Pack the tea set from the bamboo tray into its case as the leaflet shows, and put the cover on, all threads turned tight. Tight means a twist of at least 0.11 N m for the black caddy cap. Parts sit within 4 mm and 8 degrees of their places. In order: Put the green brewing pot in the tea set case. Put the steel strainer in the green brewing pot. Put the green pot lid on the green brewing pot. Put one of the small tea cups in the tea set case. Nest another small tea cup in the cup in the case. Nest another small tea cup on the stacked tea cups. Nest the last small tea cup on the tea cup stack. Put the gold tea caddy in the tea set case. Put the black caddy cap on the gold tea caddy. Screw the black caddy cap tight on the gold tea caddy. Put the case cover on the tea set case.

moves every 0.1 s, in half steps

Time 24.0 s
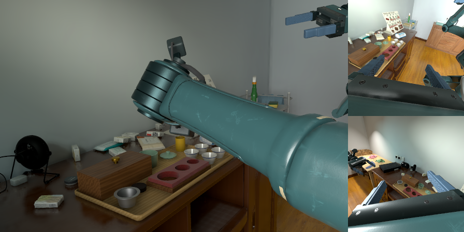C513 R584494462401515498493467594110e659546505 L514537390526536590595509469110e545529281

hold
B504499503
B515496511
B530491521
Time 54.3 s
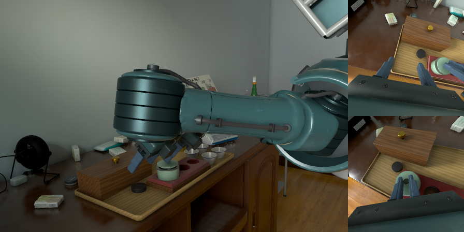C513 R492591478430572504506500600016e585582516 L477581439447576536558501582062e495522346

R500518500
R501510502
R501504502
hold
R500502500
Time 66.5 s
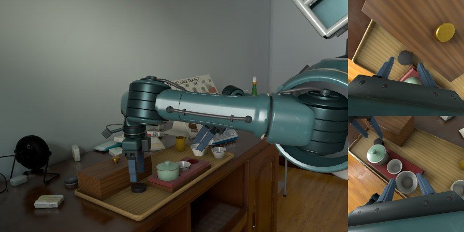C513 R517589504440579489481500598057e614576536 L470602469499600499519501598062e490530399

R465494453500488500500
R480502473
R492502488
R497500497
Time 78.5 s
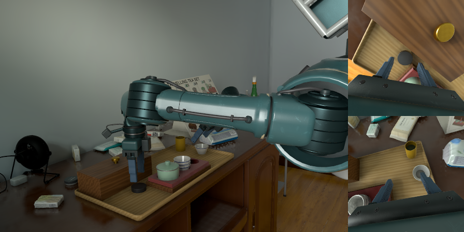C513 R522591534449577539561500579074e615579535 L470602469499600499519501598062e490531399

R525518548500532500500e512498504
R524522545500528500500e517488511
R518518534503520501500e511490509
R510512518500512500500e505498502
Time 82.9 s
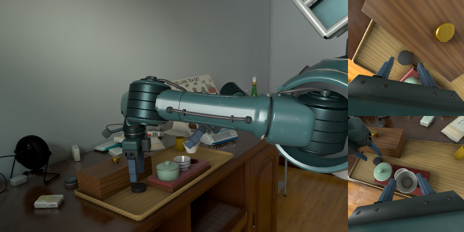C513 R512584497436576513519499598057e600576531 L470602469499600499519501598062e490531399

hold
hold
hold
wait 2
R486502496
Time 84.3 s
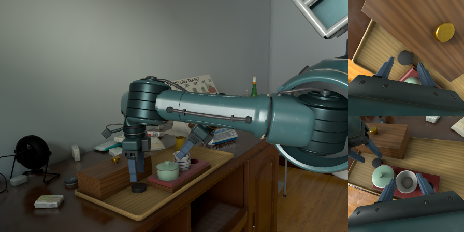C513 R503593495436576512519500598057e596579527 L470602469499600499519501598062e490531399

R500518500
R502510499
hold
hold
hold
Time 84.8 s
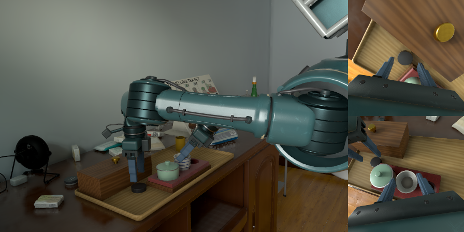C513 R503594495436576512519500598057e597580526 L470602469499600499519501598062e490531399

R500502500499500498510
R500502500499500498508
hold
hold
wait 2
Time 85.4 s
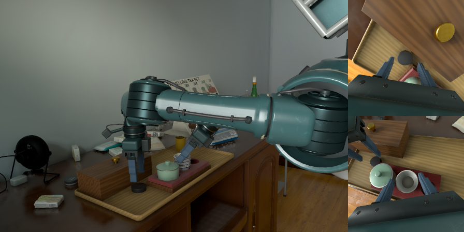C513 R504594495436576512519500598065e597580526 L470602469499600499519501598062e490531399

R501480502
R499464511500502500500
R502466544501510502500
R504478579501520502500
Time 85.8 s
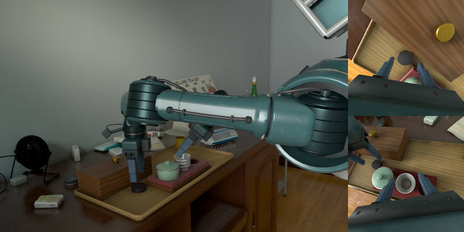C513 R504589499436576514522500598065e597578528 L470602469499600499519501598062e490531399

R504490604501524502500
R505498613501526502497
R506502616503528503500
R508500616503528503500
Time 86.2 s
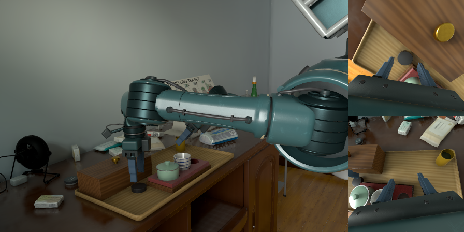C513 R505588522439574527540500592062e603575533 L470602469499600499519501598062e490531399

R507500614501526502500
R507500614501528504500
R507506606501528504500
R506508591501524502500
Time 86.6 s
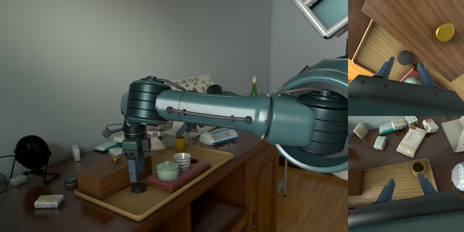C513 R507588546444573539558501581062e607573536 L470602469499600499519501598062e490531399

R505510564501516502500
R503510539503510501500
R502508518
R499504504500500500500
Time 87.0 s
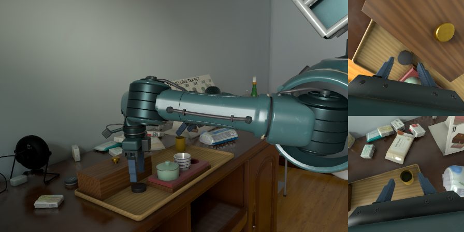C513 R507590556447572544565500576062e608573536 L470602469499600499519501598062e490531399

hold
hold
hold
R491516505
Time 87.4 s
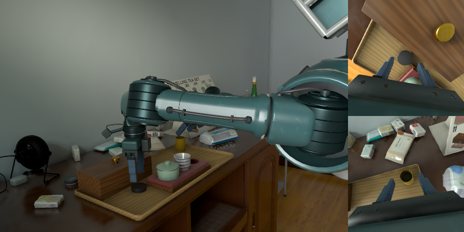C513 R507590556447572544564501576062e608573536 L470602469499600499519501598062e490531399

R483532512
R481542513
R485542512
R488536508
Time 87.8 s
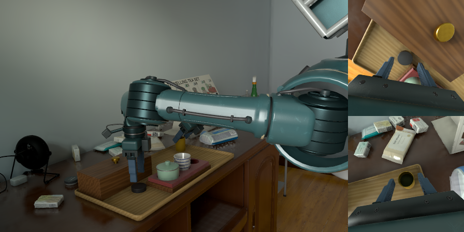C513 R503599559447573544565501576062e606575534 L470602469499600499519501598062e490531399

R492528507
R497516503
hold
hold
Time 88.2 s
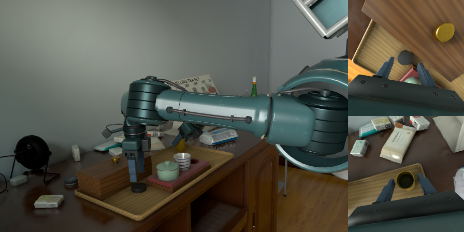C513 R503602560447572544564501576062e605576533 L470602469499600499519501598062e490531399

R500498500500500500470
hold
hold
hold
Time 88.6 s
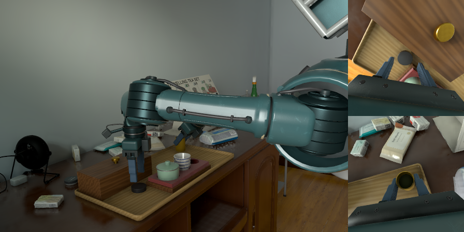C513 R503602560447573544564501576042e605576533 L470602469499600499519501598062e490531399

hold
hold
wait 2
R500484500
R499466498
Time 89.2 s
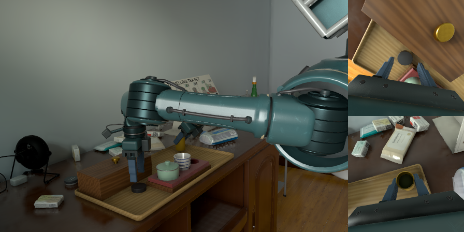C513 R503601560447573544564501576041e605576533 L470602469499600499519501598062e490531399

R502456489500494500500
R506460475500486500500
R512472460500476500500
R514484449500468500500
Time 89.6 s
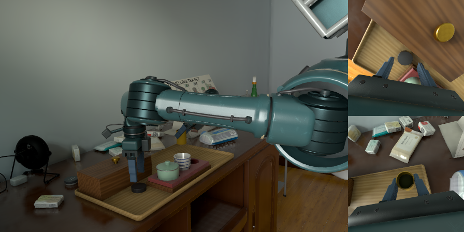C513 R504592553442572537554501584041e608573536 L470602469499600499519501598062e490531399

R516492442500466500500
R517492439500466500500
R517492439500464500500
R517494439498464501500
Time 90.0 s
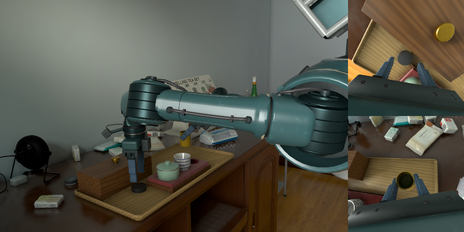C513 R508591540434572521530500595041e615573538 L470602469499600499519501598062e490531399

R519492438498464501500
R520492440500466500500
R517492439500466500500
R517494439500464500500
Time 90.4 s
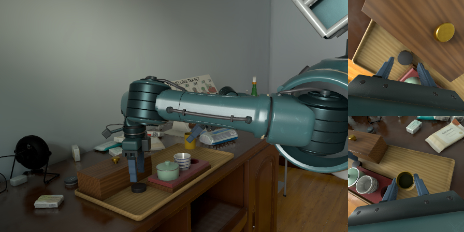C513 R512589527431572503504500600041e620573539 L470602469499600499519501598062e490531399

R518494443500464500500
R519496449500466500500
R517498452500468500500
R514502455500474500500
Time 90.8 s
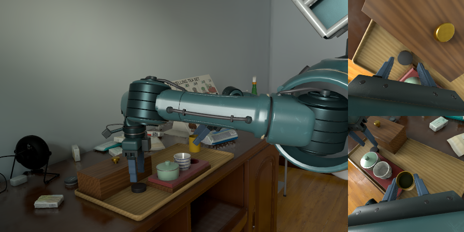C513 R516588515432572486480499598041e622572540 L470602469499600499519501598062e490531399

R512504466498482501500
R509506478497488499500
R504504488
R501502496500498500500
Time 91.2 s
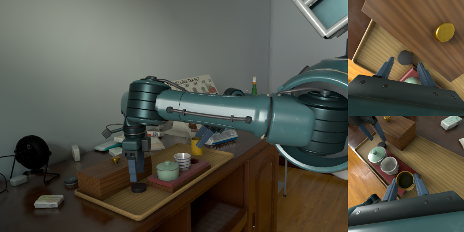C513 R517589511434572481472500596041e623573540 L470602469499600499519501598062e490531399

hold
hold
hold
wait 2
R488504489
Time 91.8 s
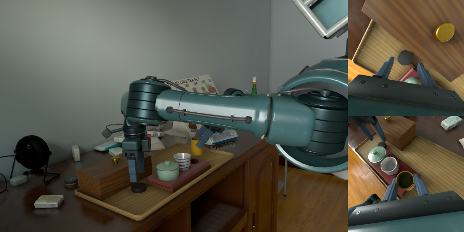C513 R517590511433572481472500596041e623573539 L470602469499600499519501598062e490531399

R478510478
R478516480
R487522487
R496532495
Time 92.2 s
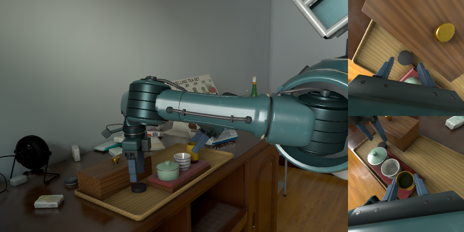C513 R513593508433572481472500596041e619575538 L470602469499600499519501598062e490531399

R499538498
R501532502
R503524503
R503514503
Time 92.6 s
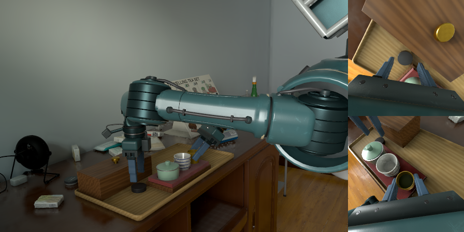C513 R513600507433572480472501596041e620578536 L470602469499600499519501598062e490531399

hold
hold
R501502502502500499513
hold
hold
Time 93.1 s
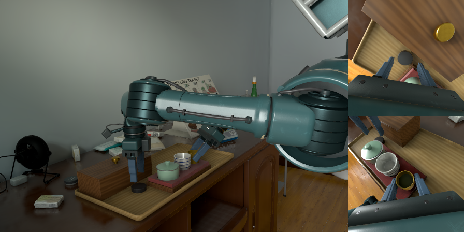C513 R513600507433572481472500596050e621578536 L470602469499600499519501598062e490531399

hold
hold
hold
R501480502 L501514497
R503462501 L501528496
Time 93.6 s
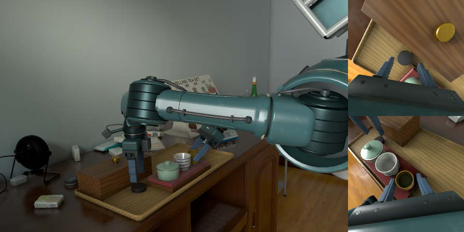C513 R513600508433572481472500596054e620577537 L470602469499600499519501598062e490531399

R511460502496500508500 L501534496499500498500
R522470503493500517500 L499532498
R534486507492500526500 L502530499
R542500507490500533500 L500522500
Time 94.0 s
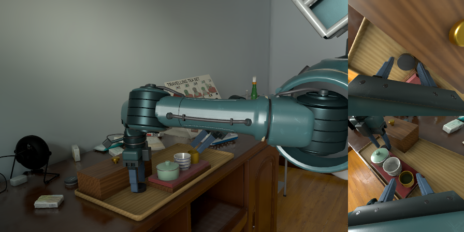C513 R517592508427565479472500596054e629577538 L470609468500600498519502598062e489535399

R547508507489500536500 L500512500
R549510508489500536500
R549508507489500536500
R546508505489498536500
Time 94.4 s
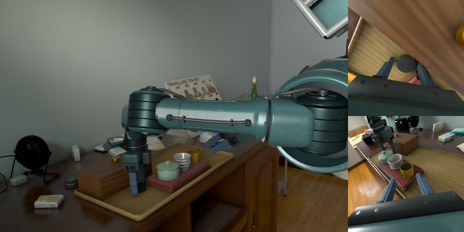C513 R528594510412540474472500596054e651575536 L470611468500600498519502598062e489536399

R533504504491498530500
R516504505493502523500
R510504503494502519500
R494506502495500516500e507544472
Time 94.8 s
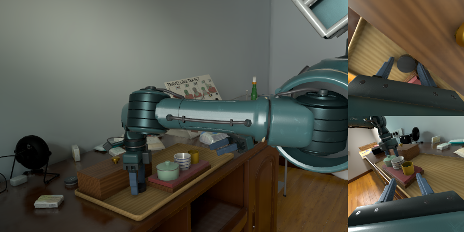C513 R533595511407523473472500596054e659574534 L470611468500600498519502598062e489536399

R461512497499500511500
R436514492
R446512491
R469506496e465494514
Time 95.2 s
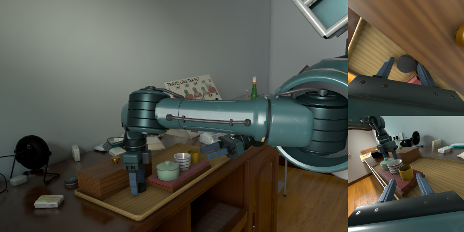C513 R524597510405516473472499596054e650579534 L470611468500600498519502598062e489535399

R489502499e484492510
hold
hold
L500498500500500500474
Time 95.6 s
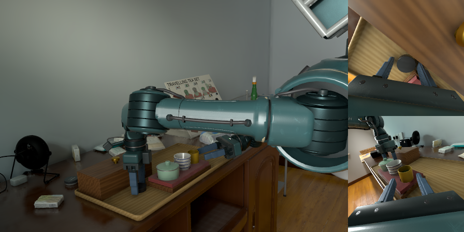C513 R522598510405517473473499596054e648578535 L470611468500600498519502598062e489536399

L500500500
hold
hold
hold
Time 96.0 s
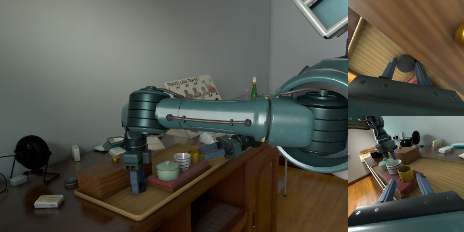C513 R522598510405517473473499596054e648578535 L470611468500600498519502598047e489535399

hold
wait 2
R486506496 L500482500
R472510493499500498500 L500460500
R467508490 L501436502e502460495
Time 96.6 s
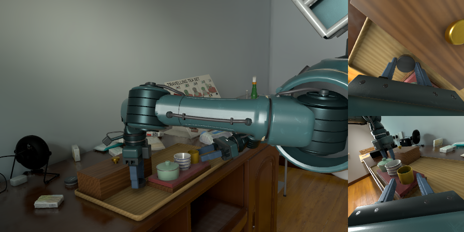C513 R519599509405517473472500596054e644578536 L470607468500600499519501598047e489534399

R470506491 L506422504
R474506492 L522418516
R479504494 L539428527498496501500
R489504498 L559452541498492501500
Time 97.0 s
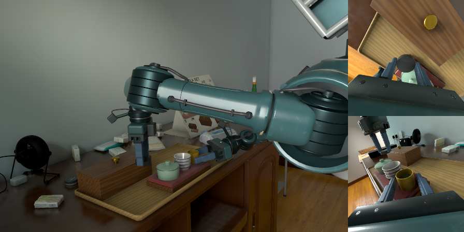C513 R513600508405517473473500596054e637576538 L476589472499600498516502599047e491524400

R497502499500500500477 L574474555500488500500
L582492561500486500500
L584498560500488500500
L584500560501488497500
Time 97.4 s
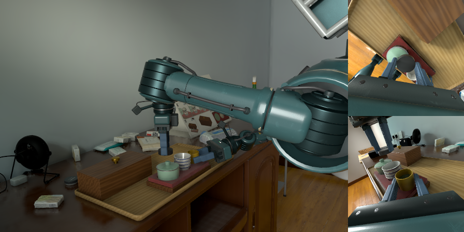C513 R513600507405517473473500596041e636576538 L494588485499600498507502600047e496522410

L585500562501488497500
L585502562500488500500
L584504560500488500500
L576510554500488500500
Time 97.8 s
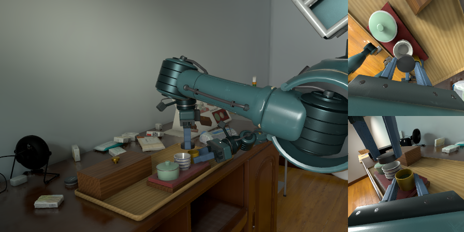C513 R513600507405517473473500596041e636576538 L512588498500600498498502600047e504522424

L564516546500490500500
L545518531502494499500
L524516519502496499500
L509508508
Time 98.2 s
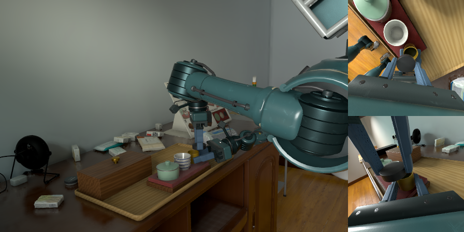C513 R513600507405517473473500596041e637576538 L520592504500600498493502600047e510525432

hold
hold
hold
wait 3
L496502501500494500500
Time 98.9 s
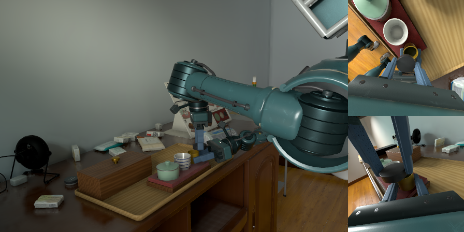C513 R513600507405517473473500596041e637576538 L520591504500600498493502600047e510525432

L494502502500488500500
L491504503500480500500
L487506505500472500500
L485506505500470500500
